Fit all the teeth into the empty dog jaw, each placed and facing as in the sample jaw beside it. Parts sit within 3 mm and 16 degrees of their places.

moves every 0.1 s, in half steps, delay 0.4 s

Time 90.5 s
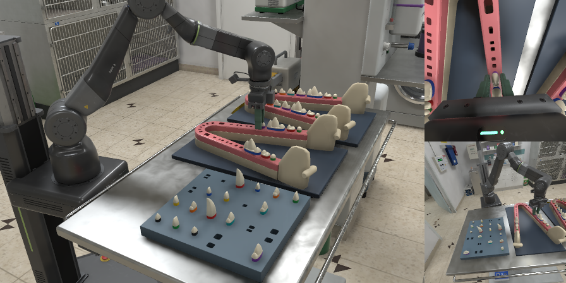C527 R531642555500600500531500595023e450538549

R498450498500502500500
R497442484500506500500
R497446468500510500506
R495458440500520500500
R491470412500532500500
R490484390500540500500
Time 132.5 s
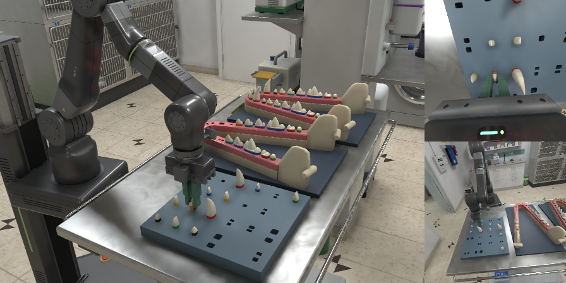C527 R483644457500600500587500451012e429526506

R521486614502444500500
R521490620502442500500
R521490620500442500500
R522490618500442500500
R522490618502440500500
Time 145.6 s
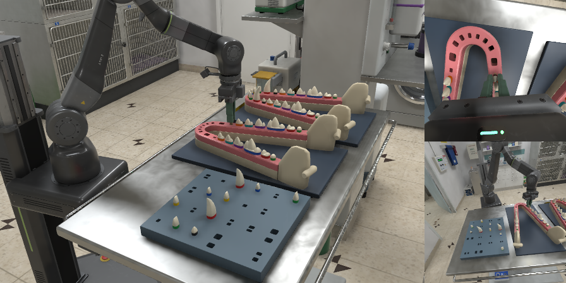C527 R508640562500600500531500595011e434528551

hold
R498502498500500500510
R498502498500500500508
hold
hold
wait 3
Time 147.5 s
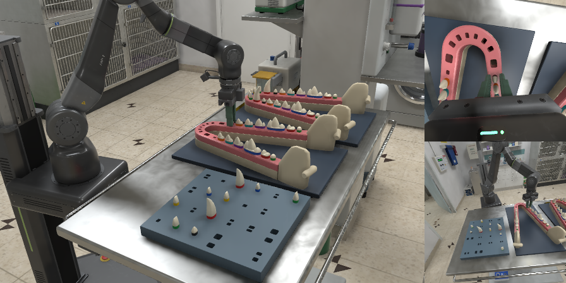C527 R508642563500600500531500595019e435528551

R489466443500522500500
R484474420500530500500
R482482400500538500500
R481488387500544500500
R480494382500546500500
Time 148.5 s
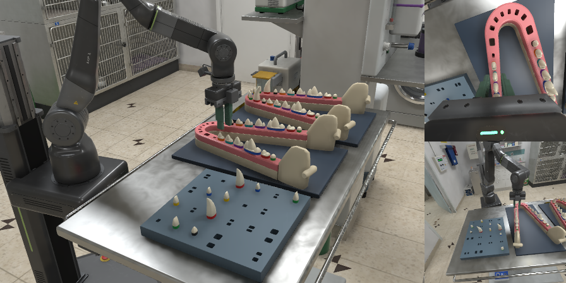C527 R502630526500600501573500568025e425521535

R480492382498546500500
R480492382498546500500
R480492384500546500500
R480492384500546500500
R478496384498546500500
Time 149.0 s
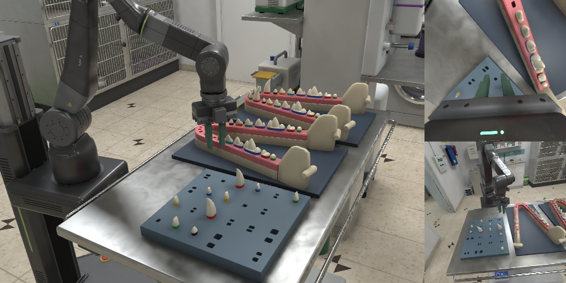C527 R496630494500600500595500531025e424521524

R480500384498546500500
R481506385498546500500
R481516385498546500500
R481530398498542500500
R485542413498534498500
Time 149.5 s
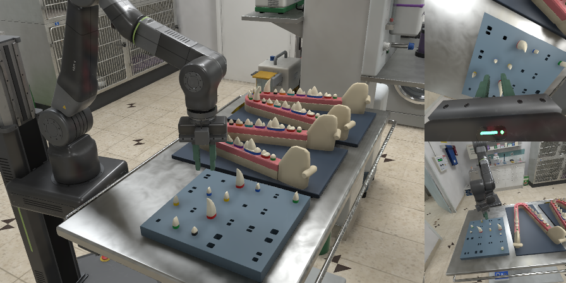C527 R490629462500600501599500487025e426524510

R488546439498524498500
R492542465500514500500
R497524484500506500500
hold
hold
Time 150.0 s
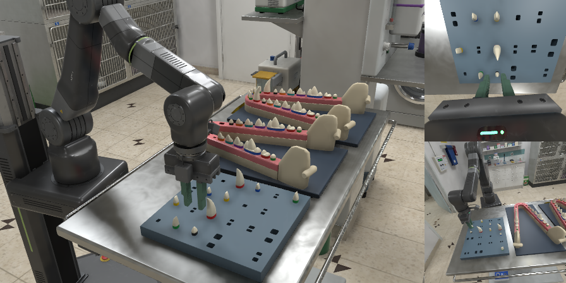C527 R485638436500600500588500453025e432531495

hold
R498500502
hold
R498510502
R499530504
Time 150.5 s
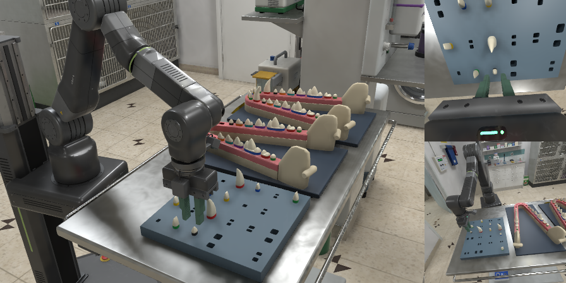C527 R485641434500600501587500451025e434533493

R499540504
R500534502
R498522502500500500475
R498510502
R498502502
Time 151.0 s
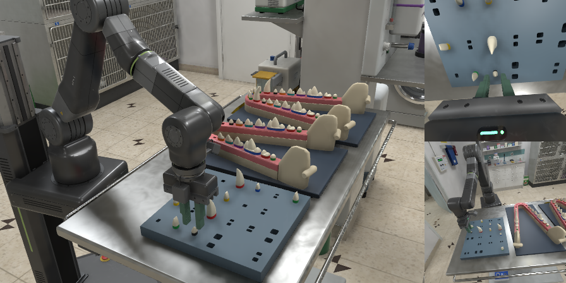C527 R485647434500600501587500451025e436535492

hold
hold
hold
hold
hold
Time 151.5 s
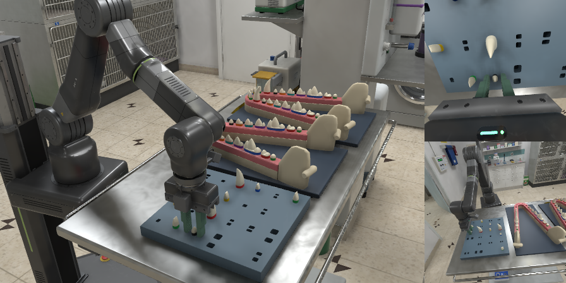C527 R485650434500600501587500451011e437536491

hold
hold
R499498504
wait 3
R498476502
R499450504
R499436515498496500500
R501434531500490500500
R503436559500480500500
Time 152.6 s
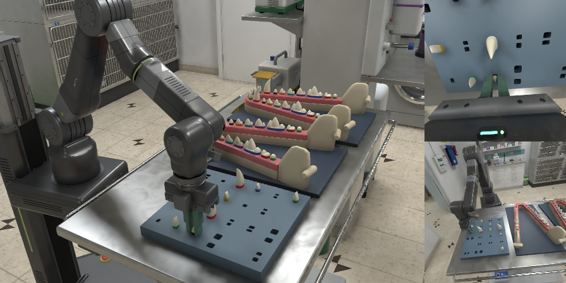C527 R485650434500600501587501451011e436535492

R504444583500470500500
R507458603500462500500
R507474615500458500500
R508486619500456500500
R508494619502456500500
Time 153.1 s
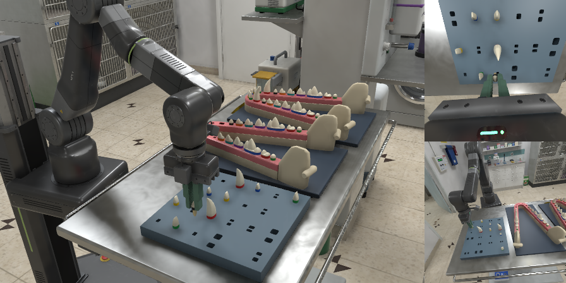C527 R486633444500600500592500461011e428527503

R506502620502456500500
R507506621502456500500
R509506621502456500500
R508506619500456500500
R508506619500458500500
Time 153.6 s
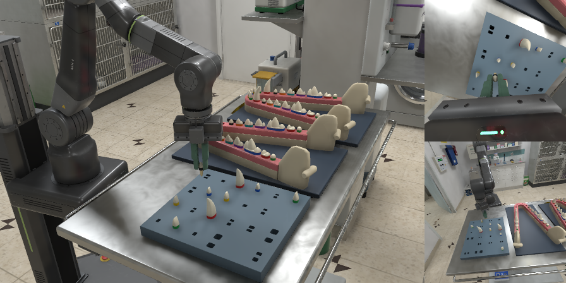C527 R489628475500600500600500500011e421521518

R506506620502458500500
R506502620502456500500
R508500617502456500500
R507500605502460500500
R505502589502466500500
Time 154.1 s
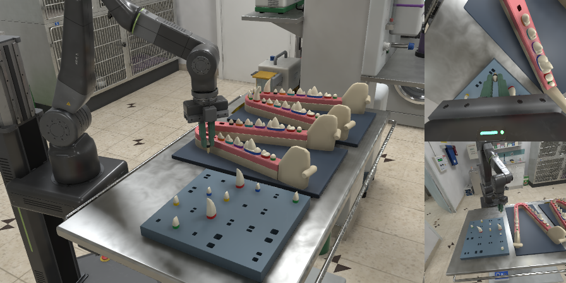C527 R492630508500600499591500541011e418519530

R504504565502476500500
R502506538500486500500
R502504516
hold
R500498498502500500500
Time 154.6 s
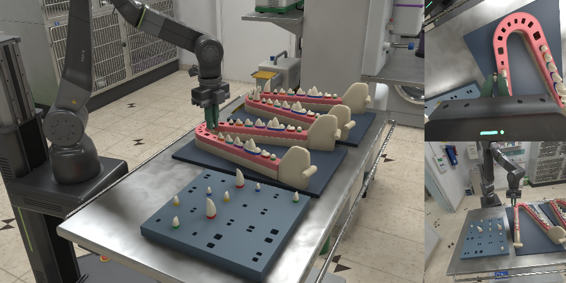C527 R494631536500600500570500571011e419519538

R498498498
hold
hold
hold
R499500496
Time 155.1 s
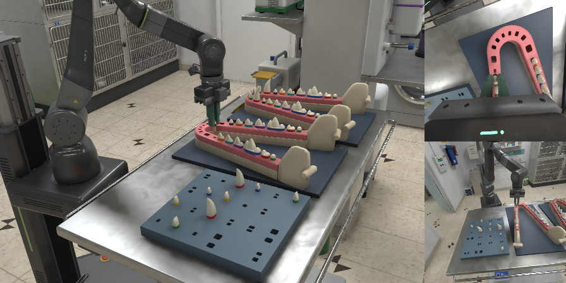C527 R495632540500600500567500574011e419519539

hold
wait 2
R498514498
R498528498
R498530498
R500526500500500500500
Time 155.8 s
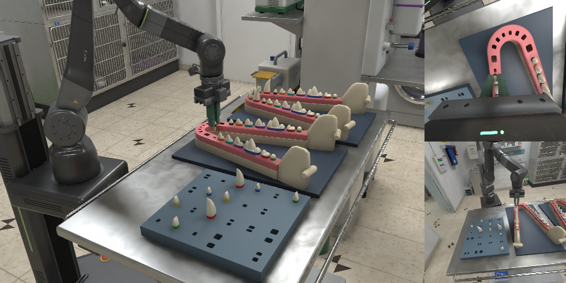C527 R495632539500600500567500574011e419519539

R498524500
R498522500
R498516498
R498510498
hold
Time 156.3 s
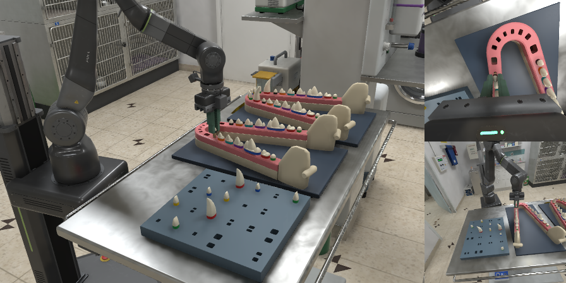C527 R495639539500600500567500574011e424521540

hold
R498502498500500500510
R498502498500500500508
hold
hold
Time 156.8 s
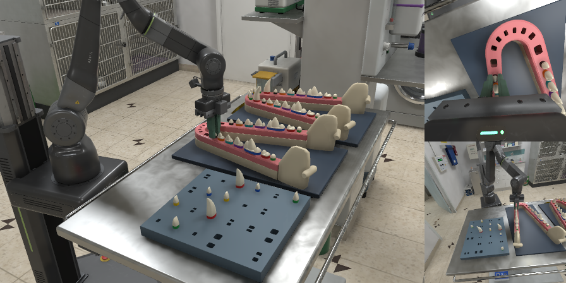C527 R495642539500600500567500574011e425522540

hold
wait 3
R498482500
R500466498500502500500
R499458486500508500500
R497460470500516500506
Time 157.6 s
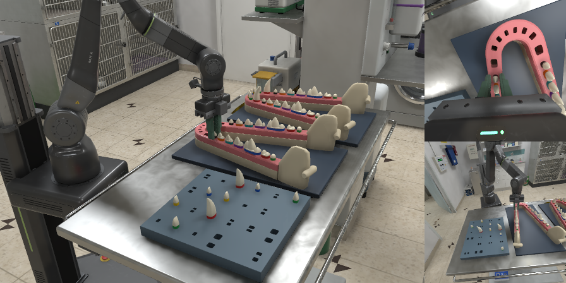C527 R495642539500600500567500574019e426522540

R496470444500532500500
R496484417500548500500
R495498395500560500500
R496508382500566500500
R495516378500570500500
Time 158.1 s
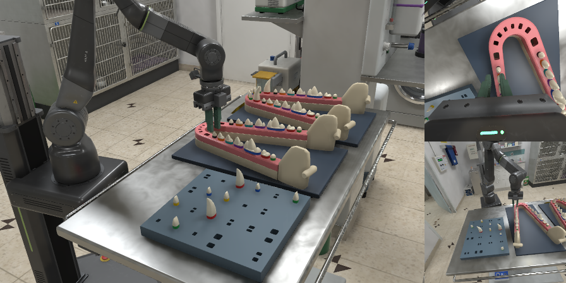C527 R495633533500600500577500564025e420519537

R495520378498572500500
R495522378498570500500
R496522380498568500500
R496520390498564500500
R496518407498554498500
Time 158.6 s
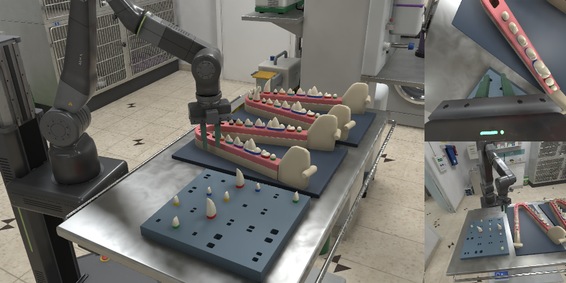C527 R493635501500600501600500507025e424521526

R496514435498538498500
R498508462500524500500
R498502482
R499500496498502500500
hold
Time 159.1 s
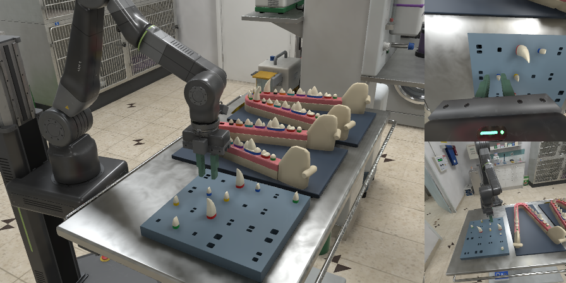C527 R492641474500600500589500455025e430525514

hold
hold
R498498500
hold
hold
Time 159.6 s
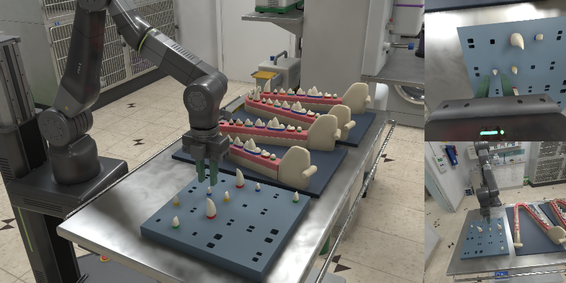C527 R492641472500600500587500450025e431526513

R498498502
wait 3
R498520500
R498538502
R498540502
R496530501500500498475
R496516501
R498506500
hold
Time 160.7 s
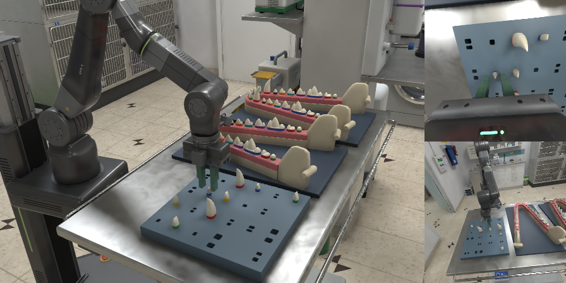C527 R492648472499600500587501450025e435528512

hold
hold
hold
hold
R498474500
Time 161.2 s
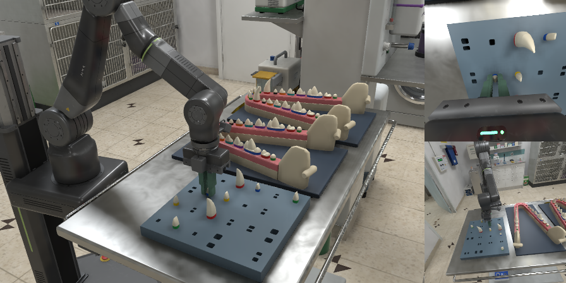C527 R492650472500600500587500450011e436528511

R498454502
R496454511500492500500
R497468521500482500500
R496482538500464502500
R494488557500448500500
R491494572500436500500
R489496580500426500500
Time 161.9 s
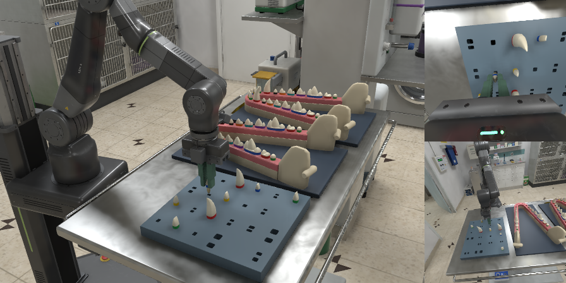C527 R491642474500600500589500454011e430525514

R492498582502422500500
R492496582502424500500
R492492582500424500500
R490490582500424500500
R490488582502422502500
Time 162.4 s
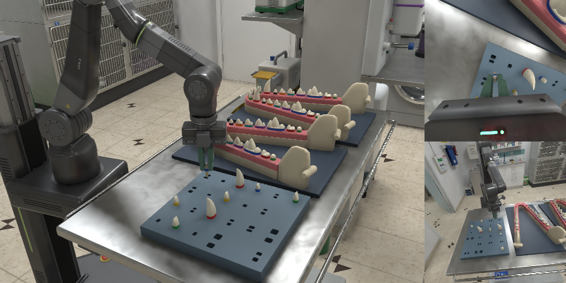C527 R490640491500600499600500510011e425522523

R490486582502422502500
R492482582500424500500
R492480582500424500500
R492480582502424500500
R492482582502424500500
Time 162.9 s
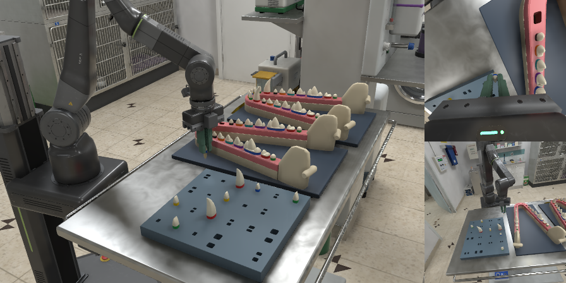C527 R489638514500600500567500574011e419519532

R490486582500422500500
R490490582500422500500
R491494580502424500500
R493496577502424502500
R493498571500430502500
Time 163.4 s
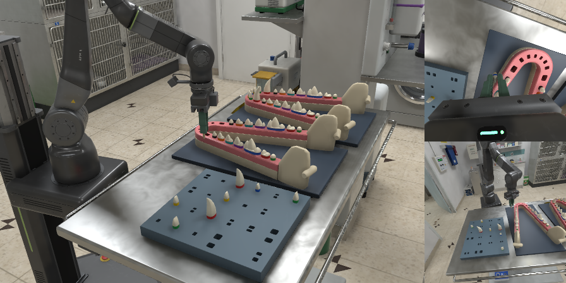C527 R487633537500600500500500600011e414518538

R494498563500442500500
R494496544502460500500
R495496526502476500500
R498498509500488500500
R498498500500496500500
